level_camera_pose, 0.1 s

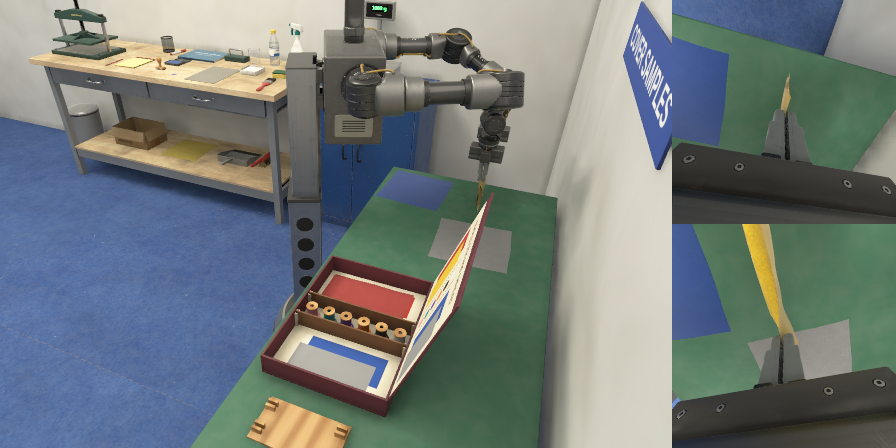R 519 791 1483, 0 100 1, 93 0 -38, 2. L 592 792 1658, 1 100 -1, 92 -1 -38, 2. Base. Camera 1752, 0 56 83, 100 0 0
R630698621500600501593500462002 L648698664501600499592499462002 B500500500

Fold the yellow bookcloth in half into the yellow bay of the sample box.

R624694621500600501593500462005 L643694665500600499592499462005
